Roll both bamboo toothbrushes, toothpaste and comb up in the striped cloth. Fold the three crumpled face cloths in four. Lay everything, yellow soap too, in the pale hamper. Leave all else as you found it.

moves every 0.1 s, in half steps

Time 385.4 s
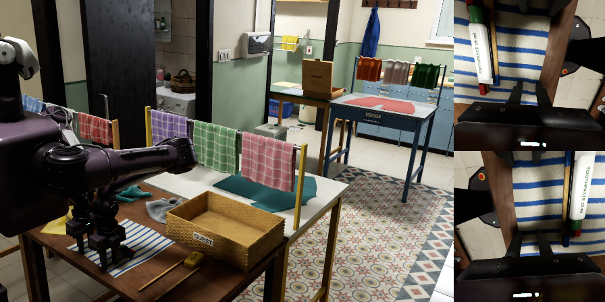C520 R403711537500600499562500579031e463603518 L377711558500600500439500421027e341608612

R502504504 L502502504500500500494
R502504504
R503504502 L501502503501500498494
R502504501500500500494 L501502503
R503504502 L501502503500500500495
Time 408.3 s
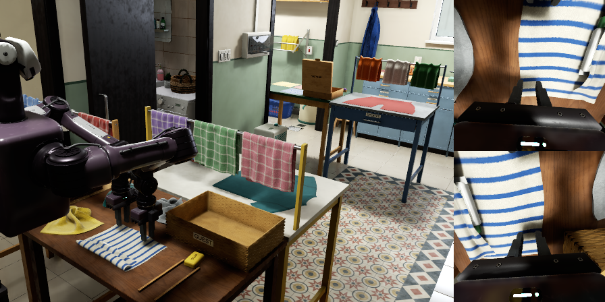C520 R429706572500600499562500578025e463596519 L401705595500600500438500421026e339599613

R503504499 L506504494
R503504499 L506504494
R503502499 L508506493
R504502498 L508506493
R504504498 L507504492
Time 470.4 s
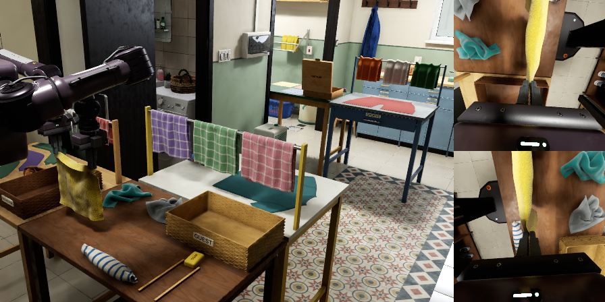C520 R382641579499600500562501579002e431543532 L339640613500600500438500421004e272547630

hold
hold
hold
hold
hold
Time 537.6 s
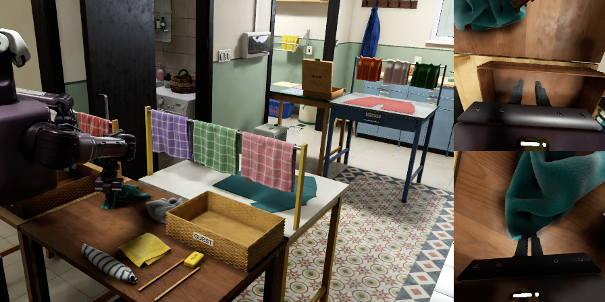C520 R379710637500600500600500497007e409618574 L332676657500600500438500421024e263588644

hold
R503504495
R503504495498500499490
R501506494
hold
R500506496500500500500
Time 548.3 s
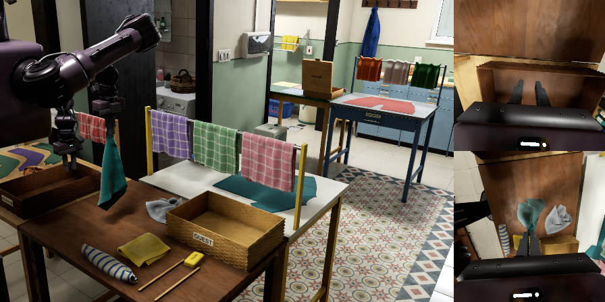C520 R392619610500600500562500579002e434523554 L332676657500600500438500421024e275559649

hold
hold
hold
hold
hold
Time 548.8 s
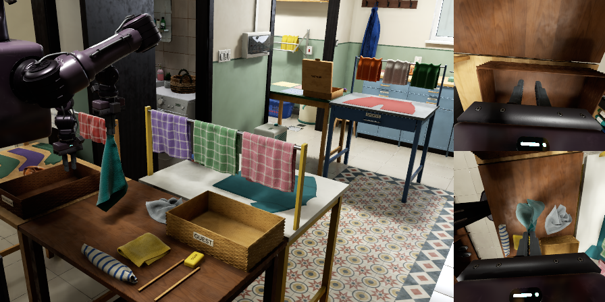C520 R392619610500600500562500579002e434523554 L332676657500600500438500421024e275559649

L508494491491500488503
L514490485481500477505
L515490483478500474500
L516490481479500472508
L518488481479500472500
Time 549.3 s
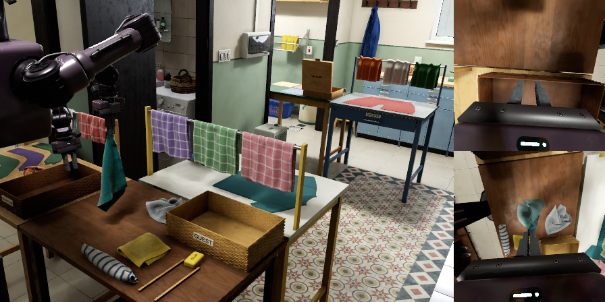C520 R391619610500600500562500579002e434523554 L335674654519597485438500421024e266560646

L519488483480500475511
L517490482480500475500
L519488483479500472514
L517488482479500472500
L516490481478500474500
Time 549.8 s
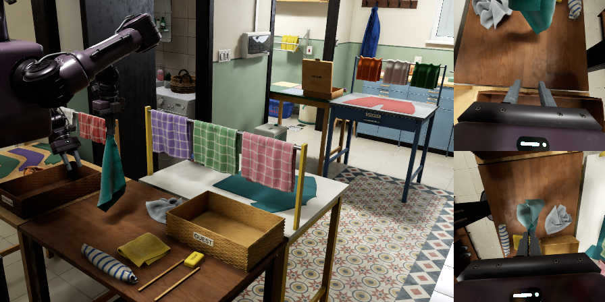C520 R392619610500600500562500579002e434523554 L341671650542584467438500421038e261562643

L516490481478500474500e504510500
L517490482480500475503
L520494482482500476500
L523502481482500476500
L524506479482500476500
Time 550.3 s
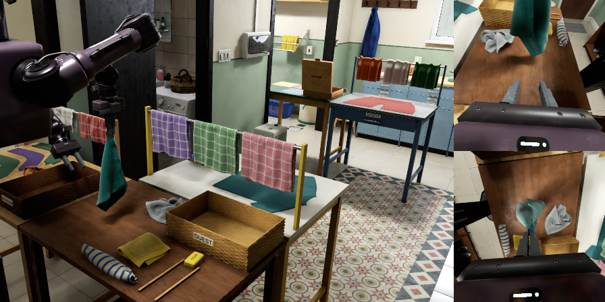C520 R392619610500600500562500579002e434523554 L345670646559566453438500421041e262566643

L524506479482500476500
L524504479481498477500
L524504479481498477503
L524504479482500476500
L524506479484500477500
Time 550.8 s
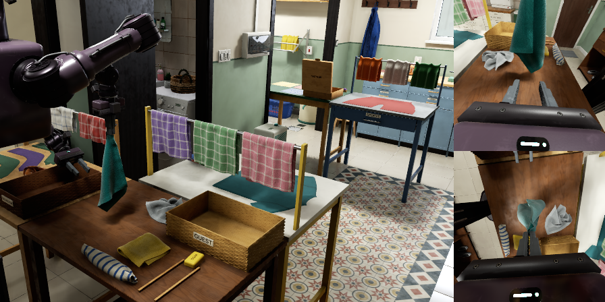C520 R392619610500600500562500579002e434523554 L352672640572538443438500421041e267578642

L524506479484500477500
L520504482483500478500
L512502488489498487500
L504500493
hold
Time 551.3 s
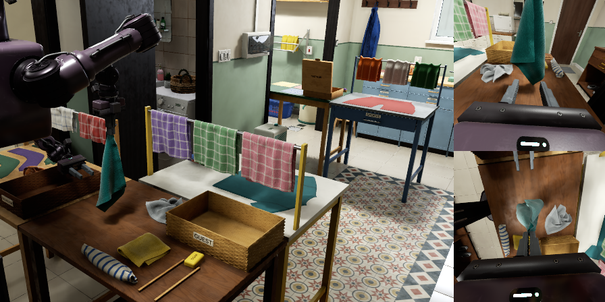C520 R392619610500600500562500579002e434523554 L357673637577520440438500421044e271588639

hold
hold
L501498498
hold
hold
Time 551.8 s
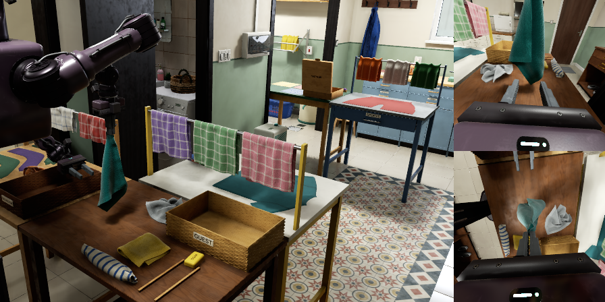C520 R392619610500600500562500579002e434523554 L357673637577521440439500421044e271588639

hold
hold
hold
hold
hold
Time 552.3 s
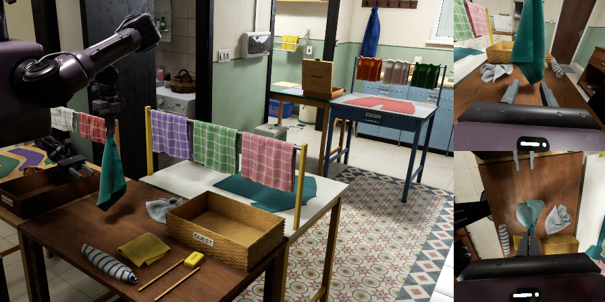C520 R392619610500600500562500579002e434523554 L357673637577521440439500421044e271588639

hold
hold
hold
hold
hold
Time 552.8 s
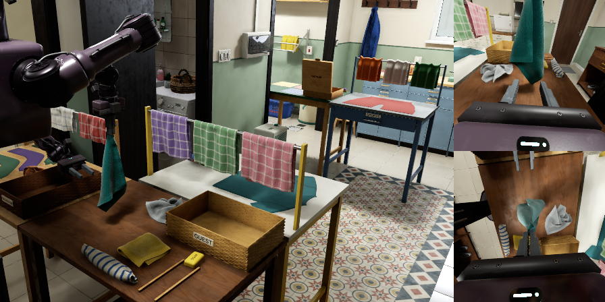C520 R392619610500600500562500579002e434523554 L357673637577521440439500421044e271588639

hold
hold
hold
hold
hold
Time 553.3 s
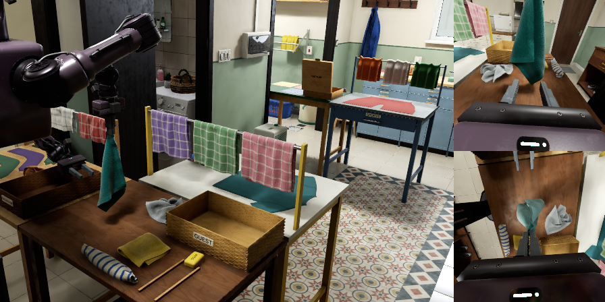C520 R392619610500600500562500579002e434523554 L357673637577521440439500421044e271588639

hold
L499496497
R503496495500508500500 L502488497
R504494493500516500500 L505478496
R505494491500518500500 L506474497
R505496491501518498500 L506474497
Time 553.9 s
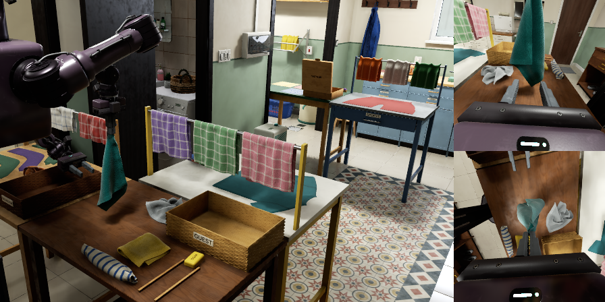C520 R392618610500600499569500573002e434524553 L357670637577521440439500421044e269586639

R505496491503518499500 L506474497
R505494491502520501500 L506474497
R506494490500522500500 L512482495505498496500
R507496488500522500500 L520488493509494492500
R509496489500524500500e500488493 L524492491509492492500
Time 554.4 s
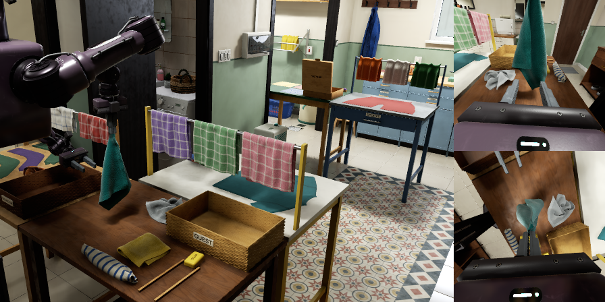C520 R394617608500600500582500558002e437525551 L361665637579520442440504420044e267583639

R509496489500526500500e495478493 L523492492510492490503
R509494489500524500500e500488493 L523492492510494490500
R510496487500524500500e507500492 L523492492511494493500
R512496488500524500500 L523492492511492493500
R512496488500524500500 L523492492510492490504
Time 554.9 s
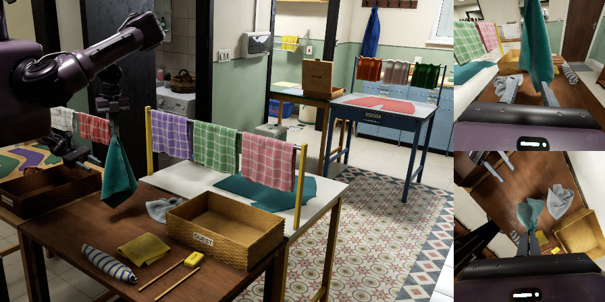C520 R397616606500600500593500537002e438522549 L367663636584519450447517417047e265585638

R509496489500524500500 L523492492510492490500
R509496489500524500500 L523490492510492490500
R509496489500524500500 L523492492509492492500
R510496487500524500500e502490489 L523492492509492492500
R510496487500524500500e495480488 L525490493512492491500e509506501
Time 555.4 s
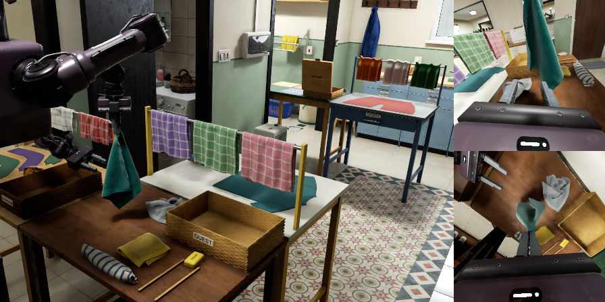C520 R399616603500600500599500515002e440522546 L373661634589516458455530416048e265587637

R510494487500524500500e499488490 L523492492512492491503
R509494489500524500500e507502492 L523490492509492492500
R509496489500524500500e506502494 L523494492509494492500
L522502494
R502498497502504501500 L520510493
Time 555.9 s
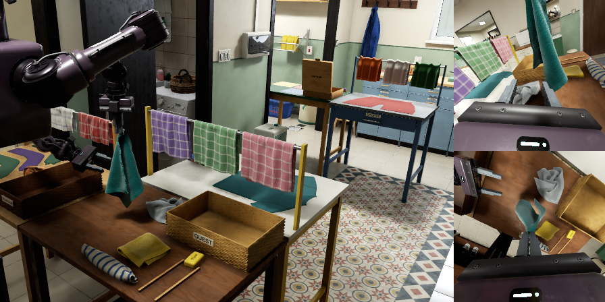C520 R401615601500600500600500495002e440520543 L380660633593512464463540417051e267589636

L519512495
R500500496 L520512493
L518510492
L518510492
hold
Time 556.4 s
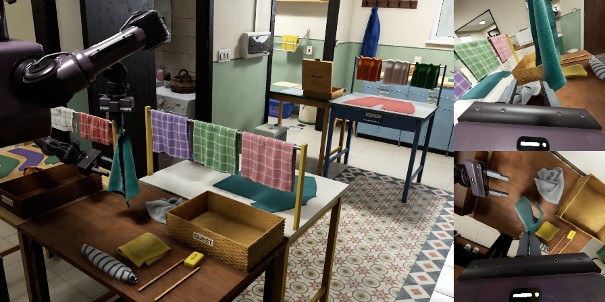C520 R401615601500600500600500495002e441520543 L385664632593512464463540417051e272593636

L505500496
hold
L499498497
R499498497
hold
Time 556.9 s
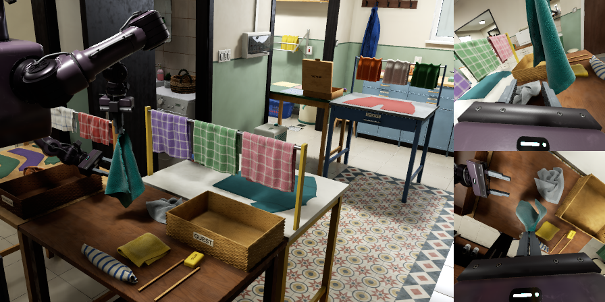C520 R401615601500600500600500495002e441520543 L386664632593512464463540416051e273594636

hold
hold
hold
hold
hold
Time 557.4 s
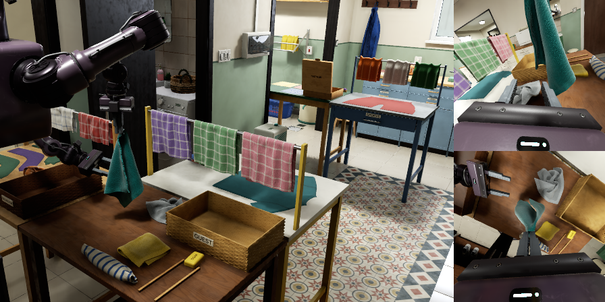C520 R401615601500600500600500495002e441520543 L386664632593512464463540416051e273594636

hold
hold
hold
hold
hold
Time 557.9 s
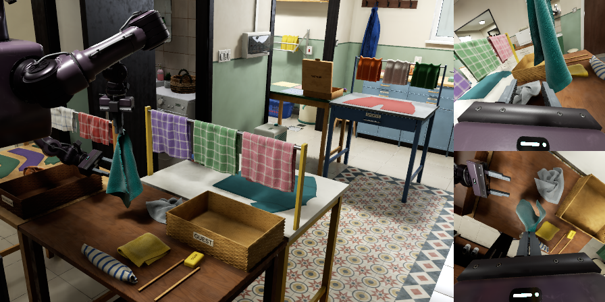C520 R401615601500600500600500495002e441520543 L386664632593512464463540416051e273594636

hold
hold
hold
hold
hold
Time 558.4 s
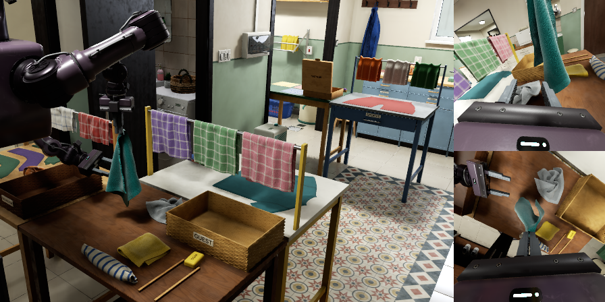C520 R401615601500600500600500495002e441520543 L386664632593512464463540416051e273594636

hold
hold
hold
hold
hold
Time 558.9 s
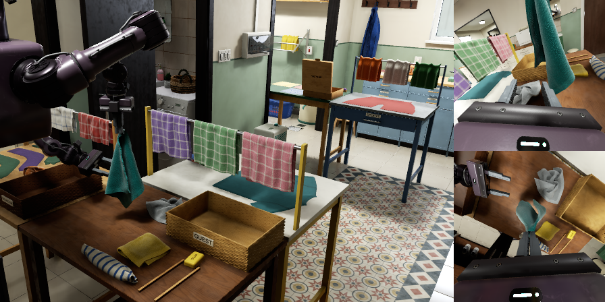C520 R401615601500600500600500495002e441520543 L386664632593512464463540416051e273594636

hold
hold
hold
hold
hold
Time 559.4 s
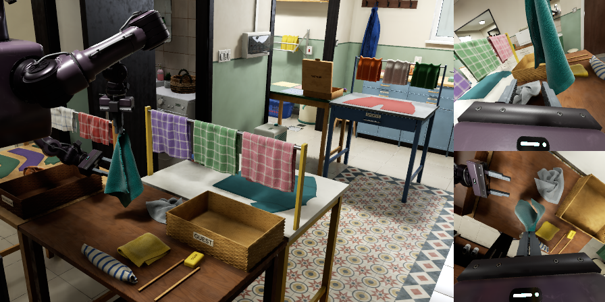C520 R401615601500600500600500495002e441520543 L386664632593512464463540416051e273594636

hold
hold
hold
hold
hold
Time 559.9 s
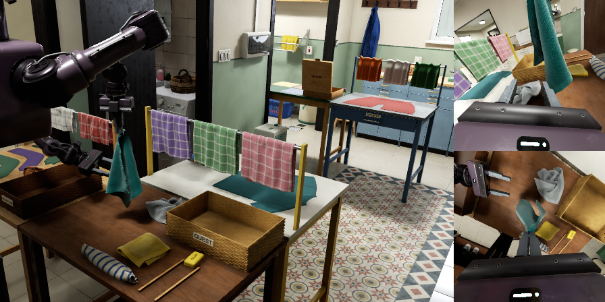C520 R401615601500600500600500495002e441520543 L386664632593512464463540416051e273594636

hold
hold
hold
hold
hold
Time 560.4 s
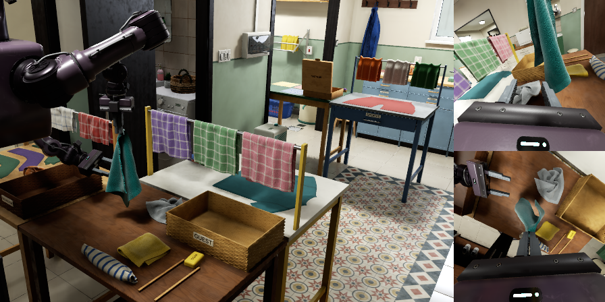C520 R401615601500600500600500495002e441520543 L386664632593512464463540416051e273594636

hold
hold
hold
hold
hold
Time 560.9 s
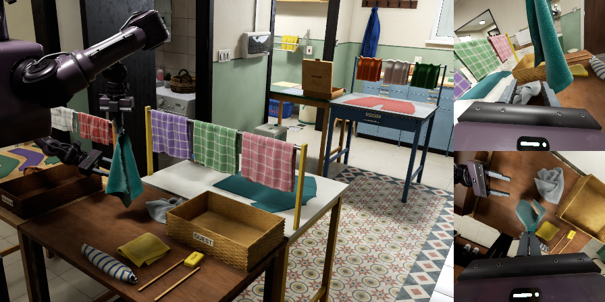C520 R401615601500600500600500495002e441520543 L386664632593512464463540416051e273594636

hold
hold
hold
hold
hold
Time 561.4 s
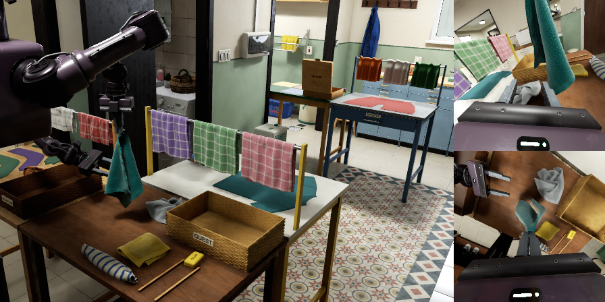C520 R401615601500600500600500495002e441520543 L386664632593512464463540416051e273594636

hold
hold
hold
hold
hold
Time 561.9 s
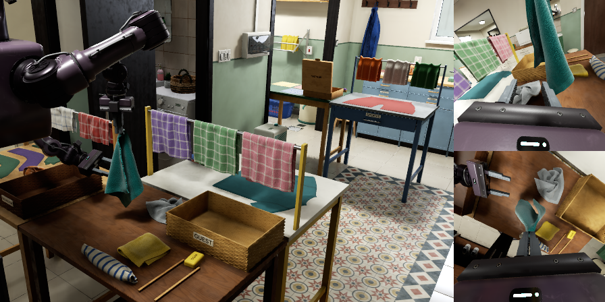C520 R401615601500600500600500495002e441520543 L386664632593512464463540416051e273594636

hold
hold
hold
hold
hold
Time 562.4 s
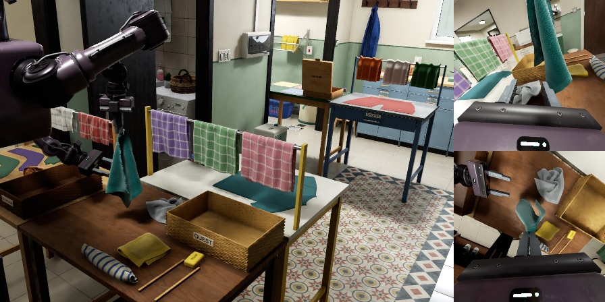C520 R401615601500600500600500495002e441520543 L386664632593512464463540416051e273594636

hold
hold
hold
hold
hold
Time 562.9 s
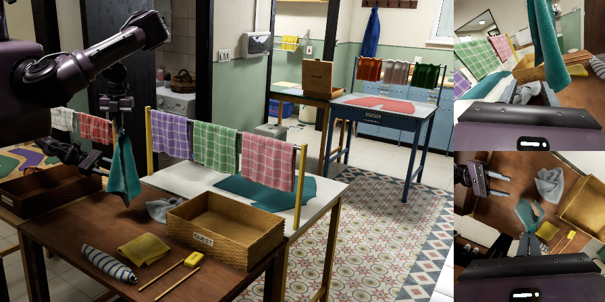C520 R401615601500600500600500495002e441520543 L386664632593512464463540416051e273594636

hold
hold
hold
hold
hold
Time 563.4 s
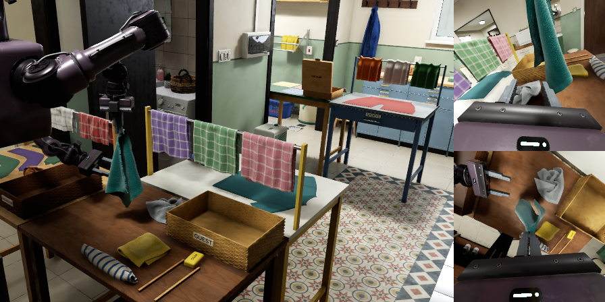C520 R401615601500600500600500495002e441520543 L386664632593512464463540416051e273594636

hold
hold
hold
hold
hold
hold
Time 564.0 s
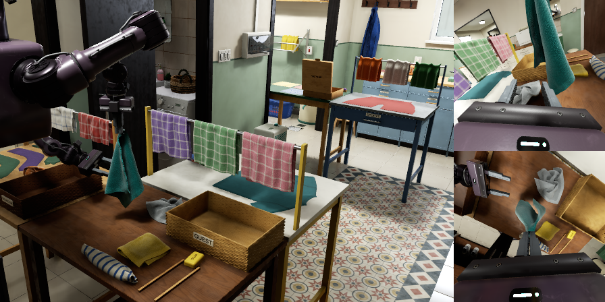C520 R401615601500600500600500495002e441520543 L386664632593512464463540416051e273594636

L506496497499508502497
L513494494497516505500
L516494493497518510500
L517496491497520510496
L514494492496520507500
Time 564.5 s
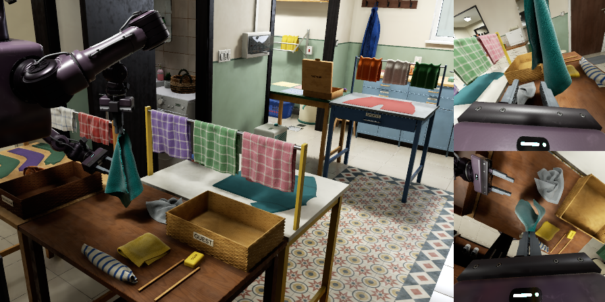C520 R401615602500600500600500495002e441520543 L389663631586516452450536421044e278591639

L514494492496520507500
L514494492496520507500
L516492493496520507496
L516494493498520508500
L514494492498518508500
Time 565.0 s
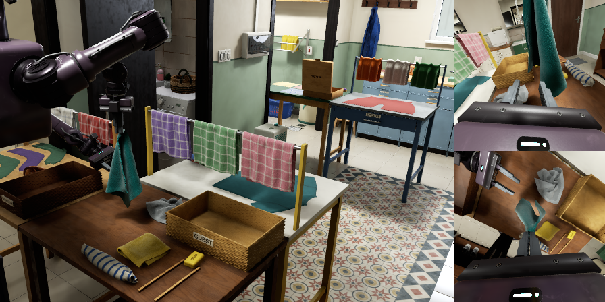C520 R401615601500600500600500495002e441520543 L393662630574519436433529431040e290589642

L507494495497510505500
hold
hold
hold
hold
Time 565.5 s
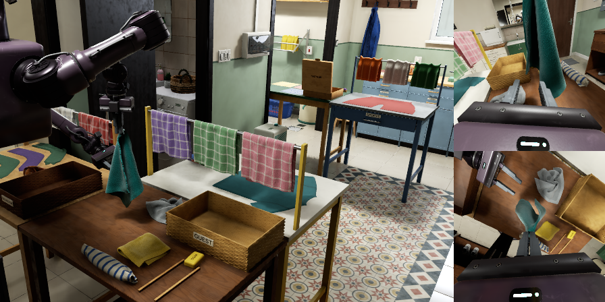C520 R401615601500600500600500495002e441520543 L394661630571520432430526434040e293588643

hold
L502500497
L500502496
hold
hold
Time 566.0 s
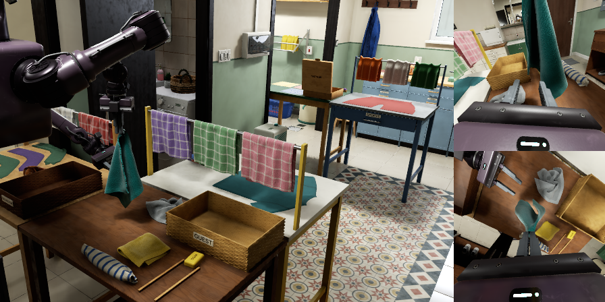C520 R401615601500600500600500495002e441520543 L394662629571520432430526434040e293589643

hold
hold
hold
hold
hold
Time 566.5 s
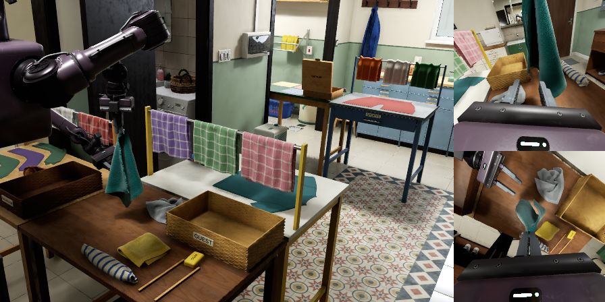C520 R401615601500600500600500495002e441520543 L394662629571520432430526434040e293589643

hold
hold
hold
hold
hold
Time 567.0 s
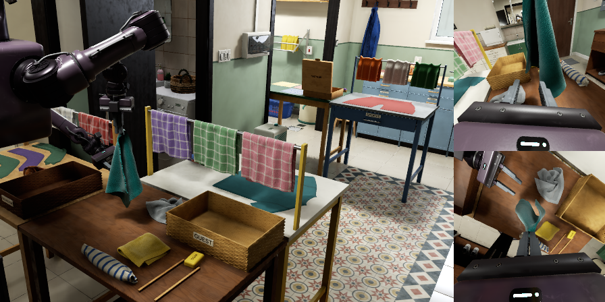C520 R401615601500600500600500495002e441520543 L394662629571520432430526434040e293589643

hold
hold
hold
hold
hold
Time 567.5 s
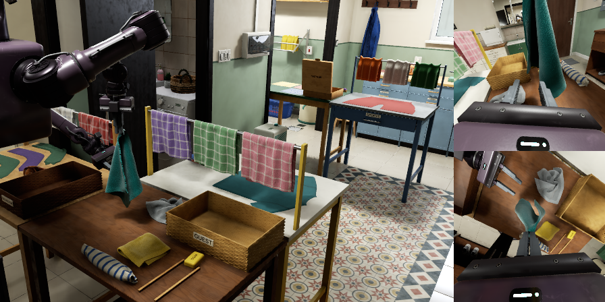C520 R401615601500600500600500495002e441520543 L394662629571520432430526434040e293589643

hold
hold
hold
hold
hold
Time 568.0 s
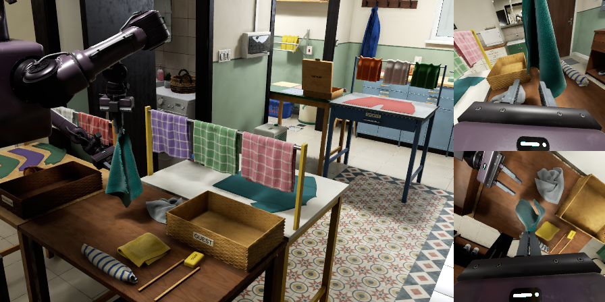C520 R401615601500600500600500495002e441520543 L394662629571520432430526434040e293589643

hold
hold
hold
hold
L509498489500500500496
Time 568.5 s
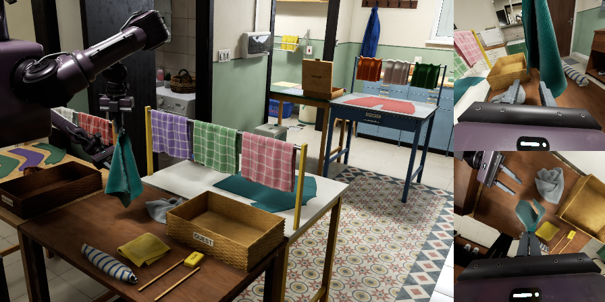C520 R401615601500600500600500495002e441520543 L394662629571520432430526434040e293589643

L519498483500500500492
L522498478
L521498480
L520498482
L520498482502500501495
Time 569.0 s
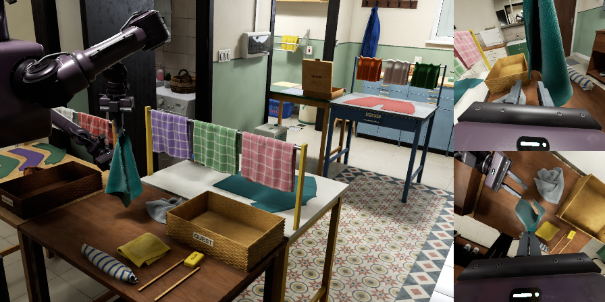C520 R401615601500600500600500495002e441520543 L399662625571520432430526434032e296590642

L518500481
L516502481
L516502481
L516502481
L515502483
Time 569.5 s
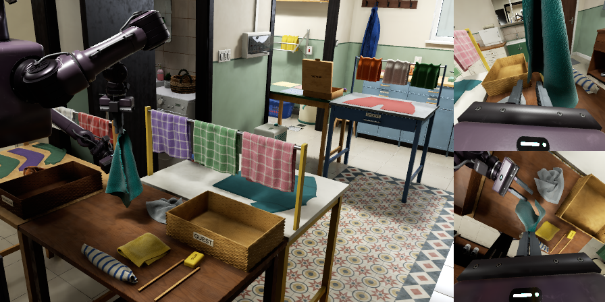C520 R401615601500600500600500495002e441520543 L405663620571520432430526434027e299591641

L515502483
L516502481
L516504481
L515504483
L515502483
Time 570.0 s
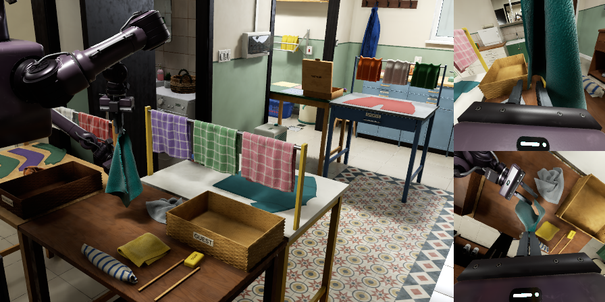C520 R401615601500600500600500495002e441520543 L409664616571520432429526434027e302593640

L509500489
hold
hold
hold
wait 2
L498496499
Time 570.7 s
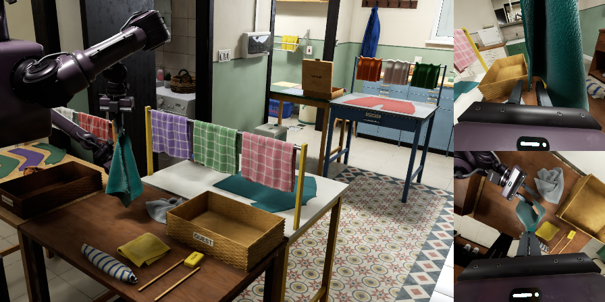C520 R401615601500600500600500495002e441520543 L410664615571520432430526434027e303594639

hold
hold
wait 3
L499500497501500498473
hold
hold
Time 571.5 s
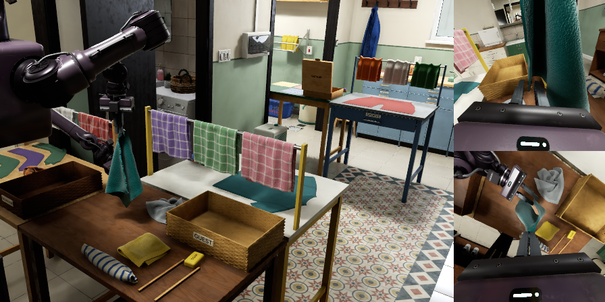C520 R401615601500600500600500495002e441520543 L410664615571520433430527434013e303594639

hold
hold
hold
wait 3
R501496498500496500500 L488492509503500506500
R503492499500490500500 L477486519508498514500
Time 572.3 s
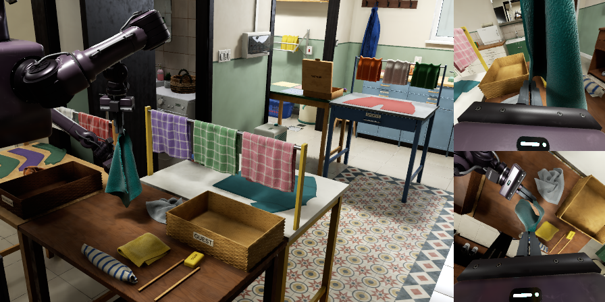C520 R402614601500600500600500497002e441520543 L408663617571524433429526434003e302592640

R503492502501488498500 L473484523510496515500
R503492502499488497500 L472486521510496515500e480460523
R503492502498488499500 L474486522510496515500
R504492500500488500500 L476484521510496515500
R506494501502486501500 L474482522511496518500
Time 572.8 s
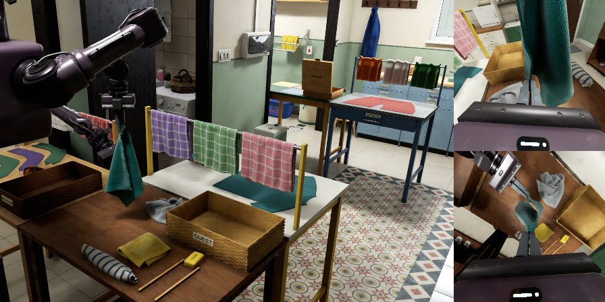C520 R403613603501600500600499509002e440519543 L401659624569540439429522433003e294581646

R505496503502484501500 L472478525511496520500
R504498505500484500500 L469478526513496521500
R504498505500484500500 L467478525514496520500
R504498505500482500500 L467478525512494519500
R507498504500482500500 L469480526511494520500
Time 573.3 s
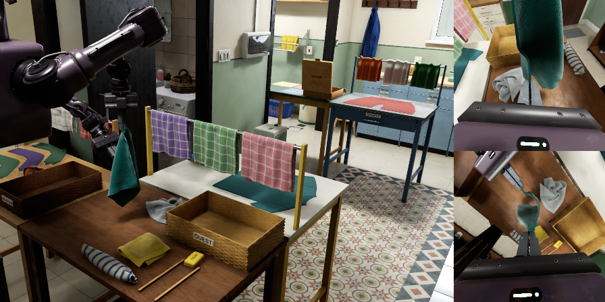C520 R405612605500600500597500525002e439518543 L392654631562559449429516432003e286569650

R506502506500484500500 L470480524513496521500
R506506506500484500500 L471478522513496521500
R504508505501482498500 L472478521513496521500e498460503
R503508506503482499500 L471480522513494521500e501464505
R502508508502484501500 L471480522514494520500e497466501
